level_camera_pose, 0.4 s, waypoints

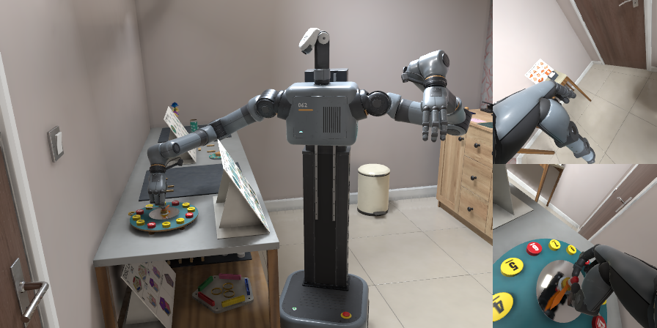R -369 676 1625, -1 100 0, -1 0 -100, 3, tips 16 31 106, 25 57 108, 6 45 64, -14 43 57. L 537 345 1322, 0 100 0, 28 0 96, 96, tips 17 13 122, 29 -106 123, 6 -107 125, -18 -107 121. Base. Camera 736, -2 30 95, 100 5 0
R408669656499600500499500400003t500500500i500500500m500500500r500500500 L634586581500600500528500596096t500500500i500500500m500500500r500500500 B500500500

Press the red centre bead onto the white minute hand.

R408669656499600500500500400014t501494501i501509500m500500506r500499505
